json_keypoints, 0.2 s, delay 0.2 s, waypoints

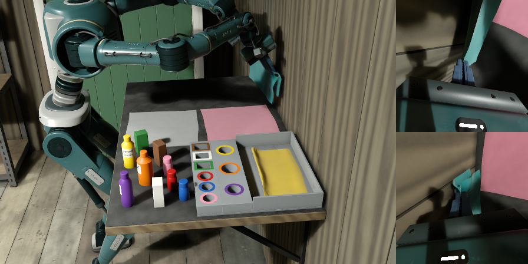R 664 -166 998, 51 10 -85, -85 -13 -52, 2. L 639 23 1003, 52 9 -85, -84 -14 -53, 3. Base. Camera 270 -1606 1608, 8 86 -50, 99 -11 -3
{"right": {"points": [602.9, -177.6, 1100.9, 673.6, -164.1, 1004.2, 654.6, -167.0, 992.5]}, "left": {"points": [576.3, 12.0, 1105.0, 629.1, 21.4, 997.0, 648.0, 24.5, 1008.9]}, "base": [0.0, 0.0, 0.000]}

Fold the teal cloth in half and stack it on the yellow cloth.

{"right": {"points": [619.3, -213.4, 1101.1, 699.3, -195.4, 1012.6, 679.9, -199.3, 997.7]}, "left": {"points": [582.2, -24.9, 1105.3, 644.0, -11.9, 1002.5, 663.5, -7.5, 1017.9]}, "base": [-0.1, 0.4, 0.000]}
